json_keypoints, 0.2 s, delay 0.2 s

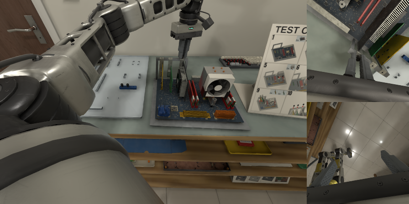R 334 -439 272, 0 0 -100, 0 -100 0, 110. L 551 355 135, 0 0 -100, -92 38 0, 11. Base. Head 46 45. Camera 96 59 373, 49 51 -70, 72 -69 0
{"right": {"points": [333.6, -438.7, 392.1, 333.6, -373.8, 272.1, 333.6, -503.8, 272.2]}, "left": {"points": [551.2, 354.7, 255.2, 537.0, 360.9, 135.3, 565.3, 349.1, 135.2]}, "base": [0.0, 0.0, 0.000], "head": [0.809, 0.779]}

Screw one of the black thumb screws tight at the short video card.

{"right": {"points": [333.3, -439.0, 391.9, 333.3, -374.0, 271.9, 333.3, -504.0, 271.9]}, "left": {"points": [550.9, 354.8, 255.2, 548.5, 368.5, 135.2, 553.7, 341.5, 135.2]}, "base": [0.0, -0.1, 0.000], "head": [0.807, 0.779]}
